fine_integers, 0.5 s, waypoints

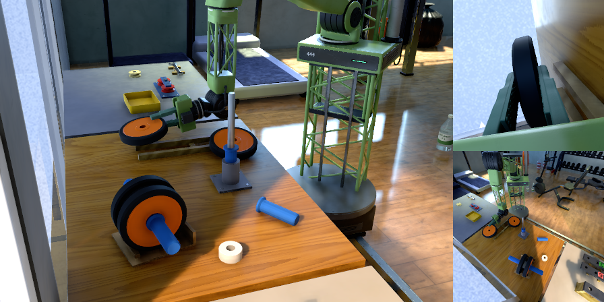R 943 -289 71, 80 -58 -15, -14 6 -99, 26. Base. Camera 2012 652 664, -76 -47 -44, -53 85 1
94294,-28908,7067,-9540,17848,-15618,2604,0,0,0

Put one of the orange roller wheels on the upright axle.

95092,-22657,13528,-14825,15605,-19237,0,11,17,1
